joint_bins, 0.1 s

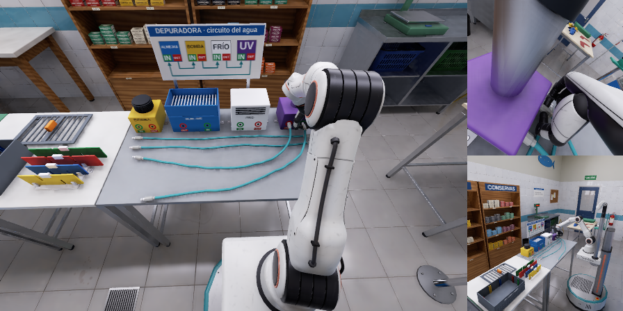R joints 10 33 91 -59 62 84, 681 -220 32, 3 5 -100, 9 -99 -5, 4, tips 26 48 154, 26 82 156, 9 64 89, -14 60 80, -31 60 73. Torso joints 478. Base. Head -2 52. Camera 17 153 688, 61 -2 -79, -3 -100 0

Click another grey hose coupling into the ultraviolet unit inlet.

128 128 128 128 128 128 0 128 128 128 128 128 128 128 128 128 128 128 128 128 128 128 128 128 128 128 128 128
